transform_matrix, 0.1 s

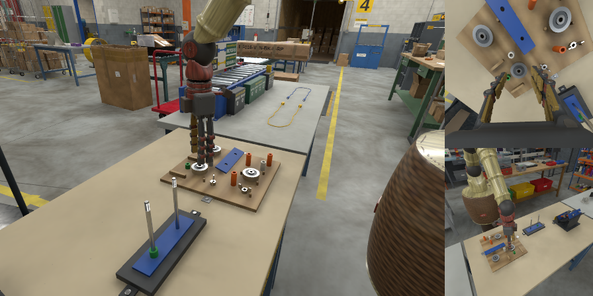R 627 221 69, 1 0 -100, -97 25 -1, 60. Base. Camera 145 611 396, 63 -63 -45, -70 -72 3
matrix: -0.250 -0.968 0.009 0.627 -0.968 0.250 0.003 0.221 -0.005 -0.008 -1.000 0.069; gripper: 0.060
base: 0.000 0.000 0.000

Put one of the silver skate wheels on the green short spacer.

matrix: -0.254 -0.967 0.011 0.628 -0.967 0.254 0.002 0.221 -0.004 -0.010 -1.000 0.055
